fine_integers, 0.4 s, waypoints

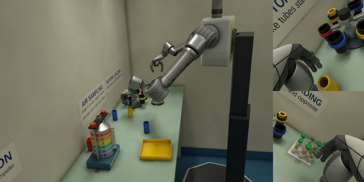R 599 -350 1052, -1 0 -100, 99 15 -1, 64, tips 12 11 134, 26 91 136, 7 91 136, -11 43 71. L 633 155 920, 0 0 -100, -93 35 0, 56, tips 13 -14 134, 26 -87 135, 7 -87 135, -11 -43 71. Base. Camera -153 1537 1589, 43 -84 -33, -90 -44 -8
59850,-34986,105232,-20445,-23750,61,6363,1208,1095,13401,2588,9077,13572,683,9078,13554,-1072,4341,7137,63265,15454,91958,17826,-25830,-13,5610,1266,-1447,13400,2586,-8669,13532,724,-8687,13549,-1077,-4335,7118,0,0,0

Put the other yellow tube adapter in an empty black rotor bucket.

59858,-34995,105215,-20443,-23748,56,6351,1228,1129,13404,2586,9045,13572,681,9095,13557,-1092,4344,7061,63256,15522,89876,17829,-25829,-11,2570,1557,-3008,13404,2589,-6965,13535,723,-6982,13551,-1080,-4297,7132,-3,-3,-2
